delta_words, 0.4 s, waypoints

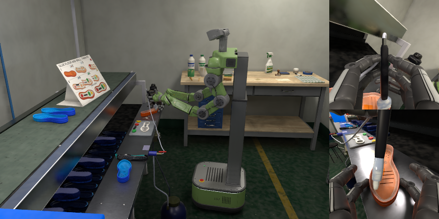R -102 838 2424, -55 35 -76, -81 0 59, 111, tips 18 -65 146, 18 62 147, -18 40 146, -18 -40 147. L -135 701 2385, -64 6 76, 68 -42 60, 9, tips 19 13 145, 18 -13 145, -18 -13 146, -18 15 146. Base. Camera 869, 0 33 94, 100 1 0

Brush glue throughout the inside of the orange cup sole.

R right 0 tipaway 0 close 1t500500500i500499500m500492499r500508499 L left 14 up 4 near 17 tipnear 5 tipleft 4 close 9t500477488i500534480m500531481r500467481 B500500500
